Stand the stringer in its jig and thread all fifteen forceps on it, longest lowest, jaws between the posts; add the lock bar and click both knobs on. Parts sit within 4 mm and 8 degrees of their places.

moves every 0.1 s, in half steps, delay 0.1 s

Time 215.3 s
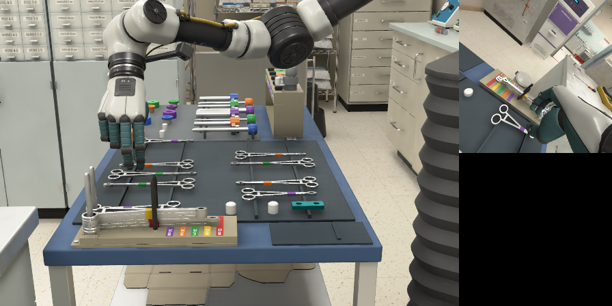C518 R460580490499600500504500400025t515527624i524567625m506567625r490540565l479540559e530535547

R499534626500496500500
R499536626
R498534622
R499530608500498500500
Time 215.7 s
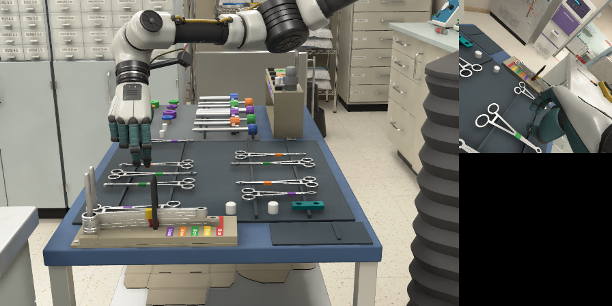C518 R460588514500600500507500400025t515527624i524567625m506567625r490540566l479539560e530530563

R500522589
R502514558
R504506533
R505500512
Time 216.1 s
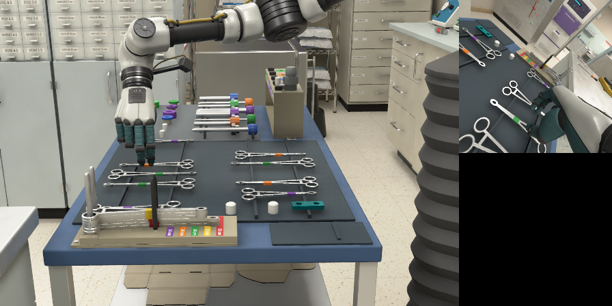C518 R459593531500600499508499400025t515527624i524567625m506567625r490540566l479539560e530526569

hold
hold
hold
hold
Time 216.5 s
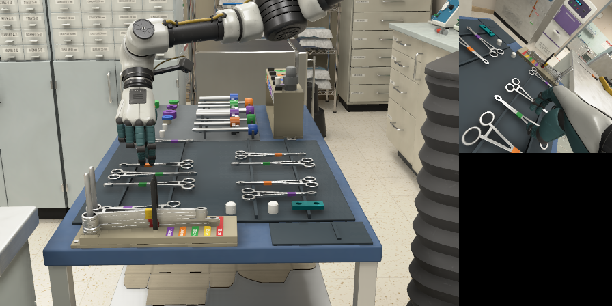C518 R459593533500600499508499400025t515527624i524567625m506567625r490540566l479539560e530526569

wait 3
R504500499
R504506499
R504518499
R504528499
R504534499
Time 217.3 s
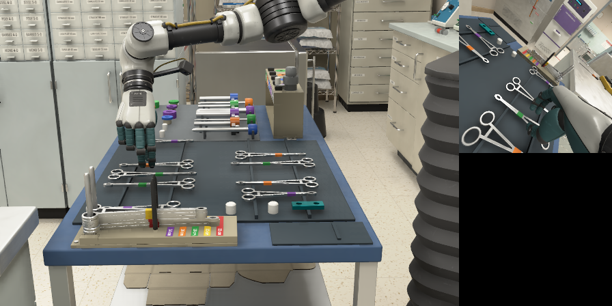C518 R459595533500600500508500400025t515527624i524567625m506567625r490540566l479539560e530527568

R506530498
R506518498
R506508498
hold
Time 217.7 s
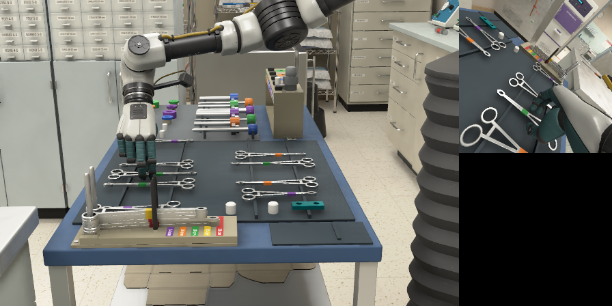C518 R458602533500600500508500400025t515527624i524567625m506567625r490540566l479539560e530530562

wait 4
R506494500
hold
hold
R506494500t500504500i500495500m500495500
hold
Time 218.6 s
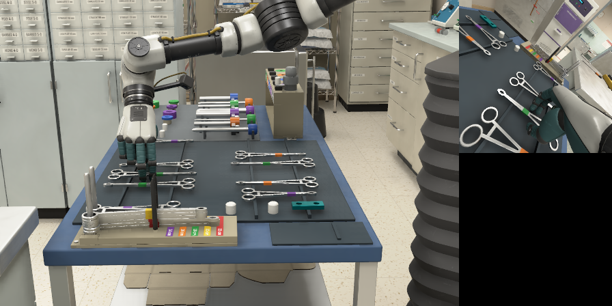C518 R458602533500600500508500400025t515527624i524567625m506567625r490540566l479539560e530530562

Ri500494500m500495500
Rt500503500i500494500m500495500
Rt500503500i500494500m500495500
Ri500494500m500495500
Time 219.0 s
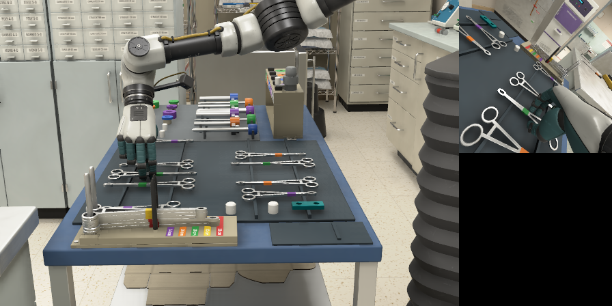C518 R458602533500600500508500400014t515531624i524560626m506561625r490540566l479539560e530530562

Rt500503501i500494500m500495500
Rt500502499i499498499m500499499
Rt501509497i499497498m500497498r500500498l500501498
Rt501515495i498495497m500495497r500500497l501500497
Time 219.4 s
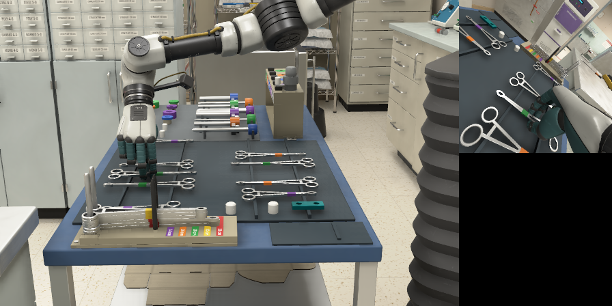C518 R458602533500600500508500400009t515531625i524555626m506556626r490540566l479539560e530530562

R506492498t502516495i498493497m500494497l501500497
R506488498i498492497m500493496r500500497l501500497
R506476495r500500497
R505458490m499493497l500500498
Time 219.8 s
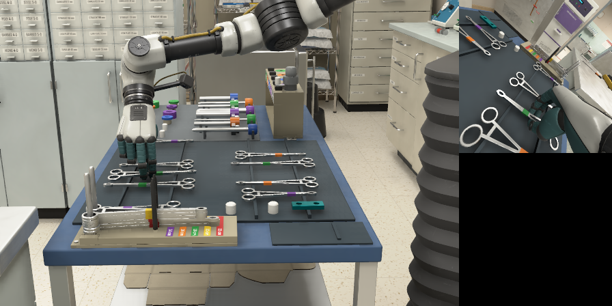C518 R458602533500600500508500400007t515534624i523556625m506557625r490540563l479539557e530530562

R506438474t501514495r500500497l500500498
R510418450
R514408420r500501497l500501498
R516404398500498500500
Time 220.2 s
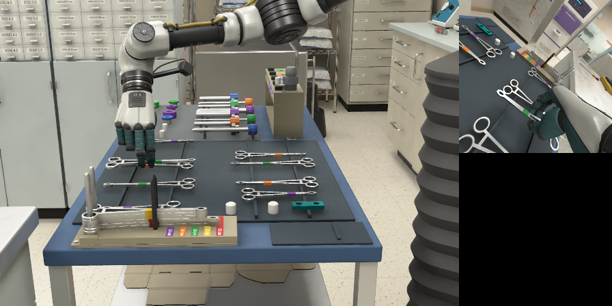C518 R459593528500600500508500400007t515534624i523555625m506557625r491540559l479539554e530527569

R513410392
R513420400r499501499l500501498
R509440427
R507462455
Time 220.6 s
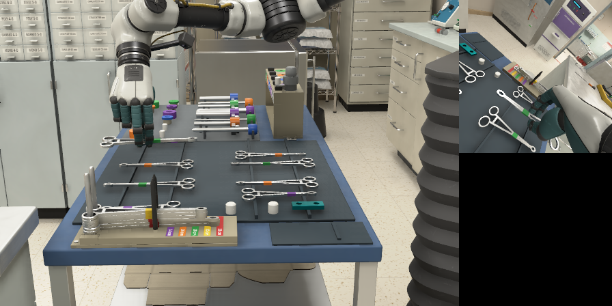C518 R461576510500600500509500400007t515534624i523555625m506557625r490541557l479540552e529527566

R504480481r500501499l500501499
R505490493
hold
hold
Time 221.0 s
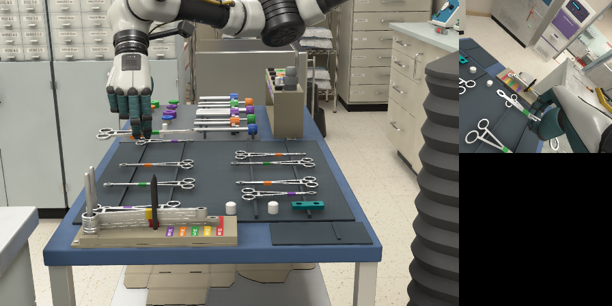C518 R461572504500600500509500400007t515534624i523555625m506557625r490542556l478541551e528528562

hold
hold
R503498500
hold
R502498499
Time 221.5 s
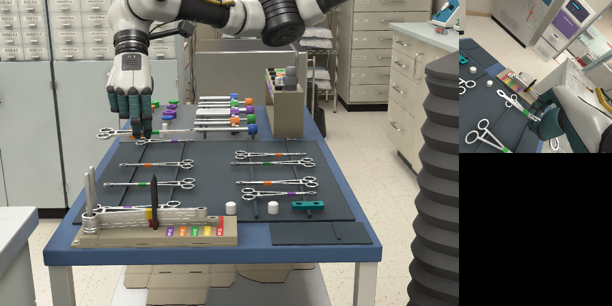C518 R462572504500600500509500400007t515534624i523555625m506557625r490542556l478542551e528528562

hold
hold
hold
R503496495
R504494486
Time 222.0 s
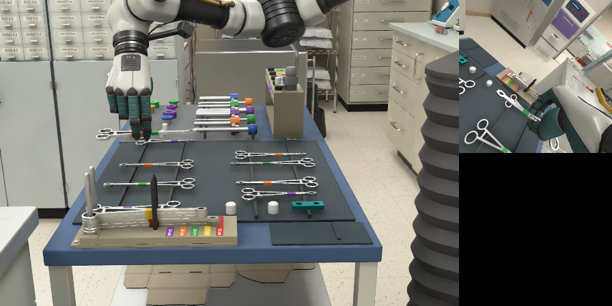C518 R461572504500600500509500400007t515534624i523555625m506557625r490542556l478542551e528528562

R503492463
R504490439500502500500
R503486411500504500500
R505486394
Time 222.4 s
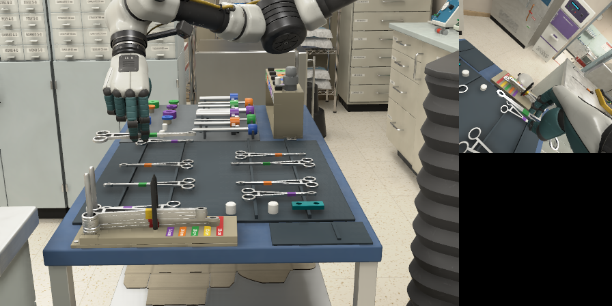C518 R461571496500600500508500400007t515534624i523555625m506557625r490542556l478542551e528530556

R504486387501504502500
R505492391501504502500
R503506408
R504526431500502500500
